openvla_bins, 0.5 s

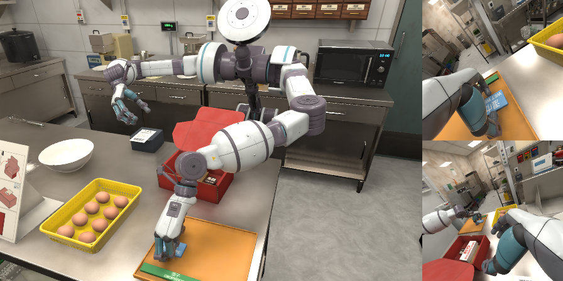R -296 -111 1110, 77 64 2, -39 49 -78, 72, tips 22 12 153, 30 105 154, 5 104 155. L -113 315 781, 2 87 49, 32 -47 82, 27, tips 24 -25 134, 25 -90 135, 8 -54 93. Base. Camera 1464, -2 -87 -49

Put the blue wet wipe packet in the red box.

128 128 128 128 128 128 154 128 128 128 128 128 128 128 128 128 128 128 128 128 128 128 16 128 127 127 129 130 127 128 128 125 128 128 128
